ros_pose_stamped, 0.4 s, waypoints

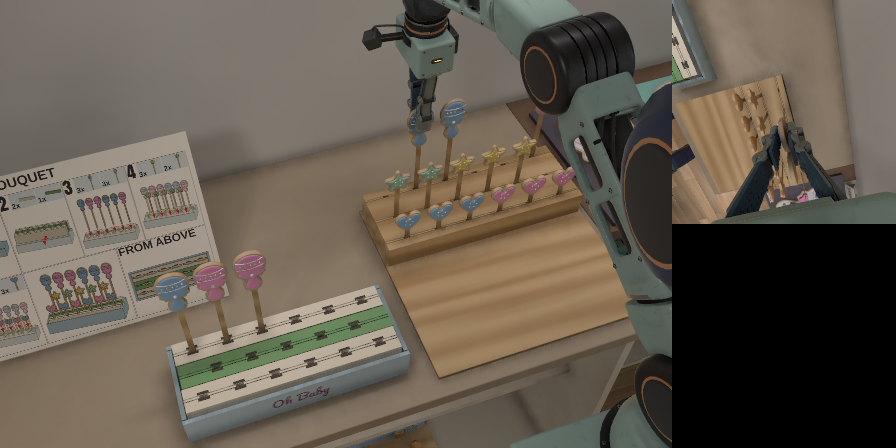R 677 38 231, 0 -1 -100, 100 1 0, 13. Base. Camera -210 452 1095, 62 -18 -76, -32 -95 -3
pose: {position: {x: 0.6770, y: 0.0377, z: 0.2310}, orientation: {x: 0.705, y: 0.710, z: -0.001, w: 0.004}}
gripper: {position: 0.0135}
base: {forward: 0.0000, left: 0.0000, turn_left: 0.000}

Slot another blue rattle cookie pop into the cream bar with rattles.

pose: {position: {x: 0.6769, y: 0.0378, z: 0.2310}, orientation: {x: 0.705, y: 0.710, z: -0.001, w: 0.005}}
gripper: {position: 0.0075}
base: {forward: -0.0003, left: 0.0004, turn_left: -0.001}
